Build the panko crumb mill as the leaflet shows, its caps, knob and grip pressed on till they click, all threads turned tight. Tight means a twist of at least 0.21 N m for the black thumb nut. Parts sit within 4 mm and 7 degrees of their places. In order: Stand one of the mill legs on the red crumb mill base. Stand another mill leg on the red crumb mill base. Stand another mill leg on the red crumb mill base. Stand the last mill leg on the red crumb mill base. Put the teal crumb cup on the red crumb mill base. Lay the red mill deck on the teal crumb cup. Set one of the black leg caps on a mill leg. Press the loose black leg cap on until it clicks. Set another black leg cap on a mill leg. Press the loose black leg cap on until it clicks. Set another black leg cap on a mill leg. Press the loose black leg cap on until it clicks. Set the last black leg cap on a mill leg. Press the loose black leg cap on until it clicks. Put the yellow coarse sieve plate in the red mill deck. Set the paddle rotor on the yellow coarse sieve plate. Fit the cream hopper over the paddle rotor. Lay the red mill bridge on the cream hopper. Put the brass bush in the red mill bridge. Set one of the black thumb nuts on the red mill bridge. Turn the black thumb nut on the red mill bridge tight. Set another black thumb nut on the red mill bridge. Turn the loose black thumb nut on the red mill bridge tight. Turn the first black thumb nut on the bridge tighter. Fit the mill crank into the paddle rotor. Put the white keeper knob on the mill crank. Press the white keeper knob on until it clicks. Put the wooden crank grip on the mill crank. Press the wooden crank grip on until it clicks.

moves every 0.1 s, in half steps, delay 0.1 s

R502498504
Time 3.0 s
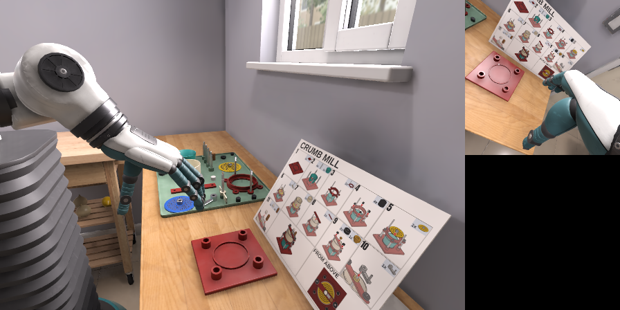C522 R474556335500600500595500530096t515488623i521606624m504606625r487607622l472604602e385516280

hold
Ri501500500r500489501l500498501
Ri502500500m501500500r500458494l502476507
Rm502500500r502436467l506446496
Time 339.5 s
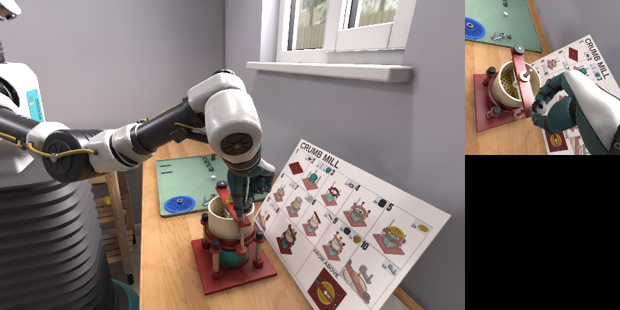C522 R509571355499600500536500593021t515528624i524564626m507565625r490542556l478542551e431542356

hold
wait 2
R494496502
hold
hold
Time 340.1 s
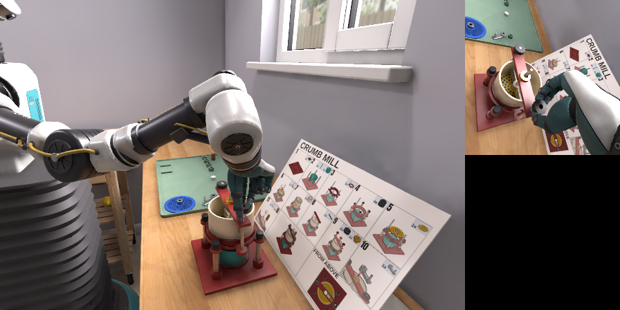C522 R509570355499600500536500593021t515528624i524564626m507565625r490542556l478542551e431542356

R493498503499500498500
R493502503
R494504500
R496506500
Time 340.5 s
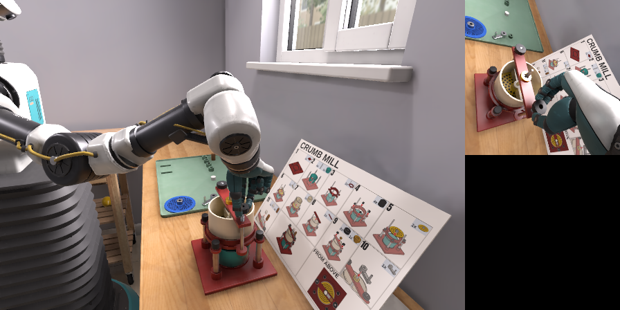C522 R508571355500600500536500593021t515528624i524564626m507565625r490542556l478542551e430544356

R496508502
R495508504
R494506502
R494504502
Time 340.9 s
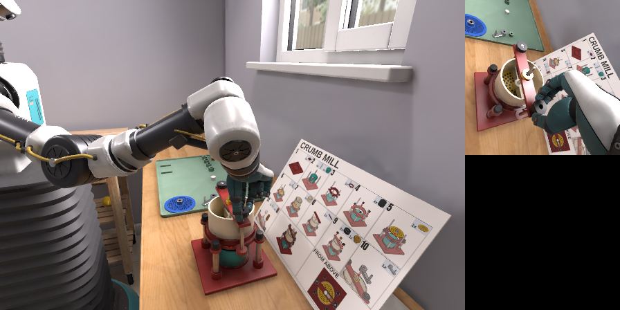C522 R508574355500600500536500593021t515528624i524564626m507565625r490542556l478542551e430545355

R496504502t500514496i499493498m499493498r500501500
R496504502
hold
R494498502
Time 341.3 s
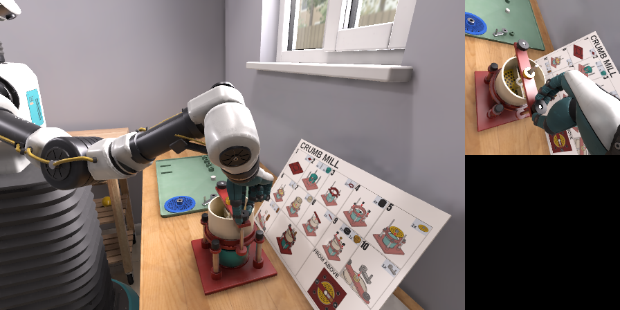C522 R508575355500600500536500593021t515528624i524564626m506565625r490543556l478542551e430546355

hold
hold
R496498502500512500500
R496498502500528500500
R496498502499550498500
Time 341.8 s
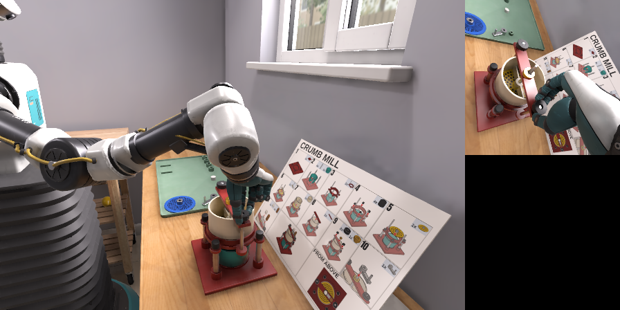C522 R508575355500600500541500591021t514528624i524564625m506565625r490543556l478542551e428549353

R496498502499568498500
R496498502502584499500
R497498503502594499500
R497498503500598500500t503514496
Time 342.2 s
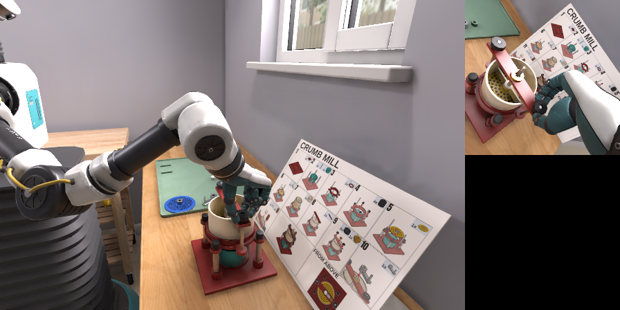C522 R508575355500600500580500560021t514529624i524564625m506565625r490543556l478542551e418562346

R497498503500602500500
R499498503500604500500
R499498503500604500500
R496498502498604501500
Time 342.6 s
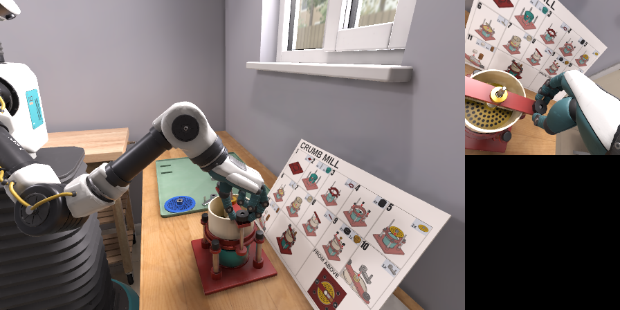C522 R508575355500600500600500493021t515528624i524564625m506565625r490543556l478542551e418571356

R496498502498606501500
R496498502498606501500
R496498502498604501500
R496498502498604501500
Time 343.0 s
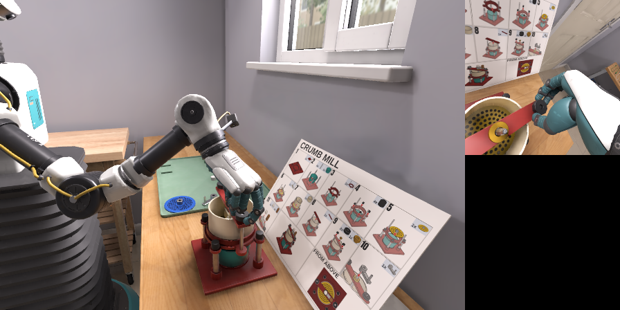C522 R508575355500600500570500428021t515528624i524564625m506565625r490543556l478542551e424569375

R496498502498604501500
R496498502498592501500
R496498502498576501500
R496498502498546501500
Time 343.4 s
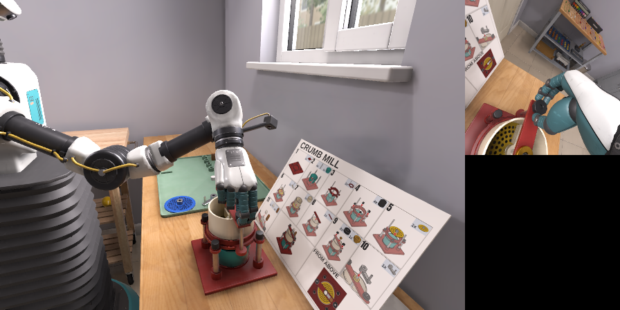C522 R508575355500600500509500400021t515528624i524564625m506565625r490543556l478542551e432555386

R494496502498520501500
hold
R496498502
hold
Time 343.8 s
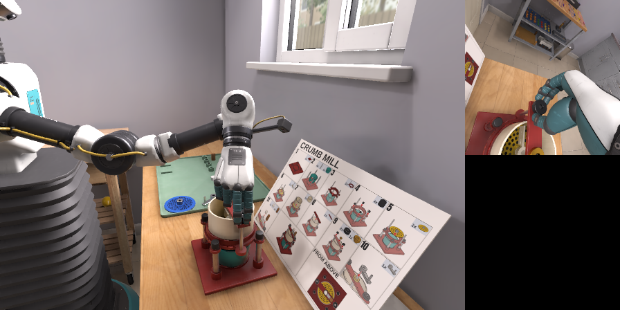C522 R508575355499600499495499400021t515528624i524564625m506565625r490543556l478542551e433552387

hold
R496496502502498499500t501508498i499496499m500496498
R496494502502496499500t500501500i500499500m500499500
R496494502500488500500t500498500i500502500m500502500
R496494502500476500500t500496500i500504500m500504500
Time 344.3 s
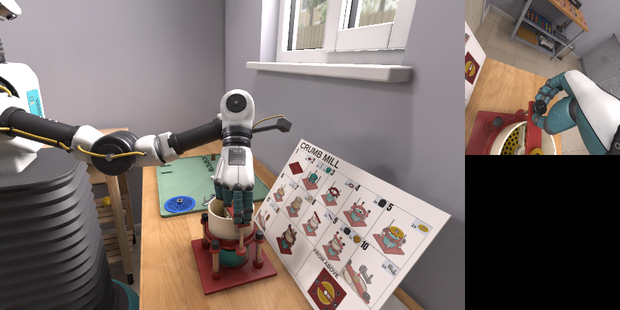C522 R508575355500600500497500400023t515527624i524564626m506565626r490543556l478542551e433554387

R496496502500450500500t500496500i500505500m500505500
R496496500500424500500
R496496500500406500500t500499500i500503500r500498503l501498502
R498494501499398498500r500497504l500499503
